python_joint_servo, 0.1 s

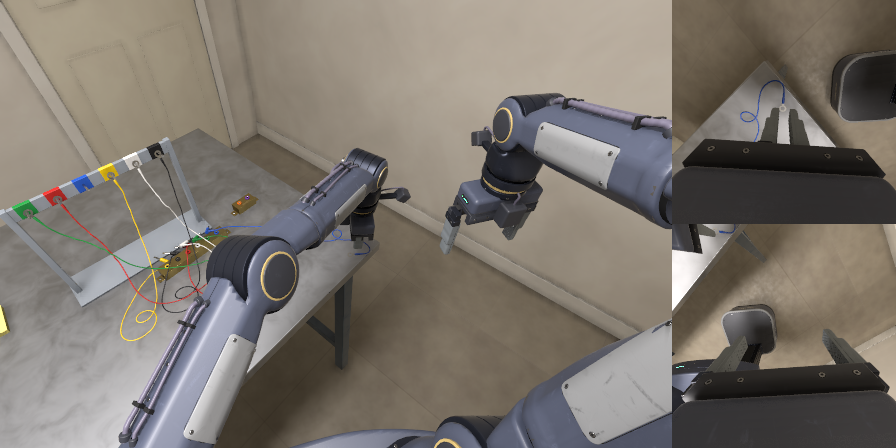R joints 9 2 -5 104 -21 71 -7, 366 -359 1069, 0 0 -100, 0 -100 0, 110. L joints -37 89 10 25 -28 78 -55, 560 -213 884, 7 0 -100, -98 20 -6, 14. Torso joints 528. Camera 49 -23 1541, 65 -17 -74, -26 -97 0
right.servo_j([0.158, 0.036, -0.080, 1.807, -0.358, 1.234, -0.129])
right.gripper.move(0.110)
left.servo_j([-0.652, 1.546, 0.172, 0.434, -0.496, 1.363, -0.964])
left.gripper.move(0.014)
torso.move(0.528)

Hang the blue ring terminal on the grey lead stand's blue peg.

left.servo_j([-0.643, 1.586, 0.186, 0.401, -0.481, 1.326, -0.956])
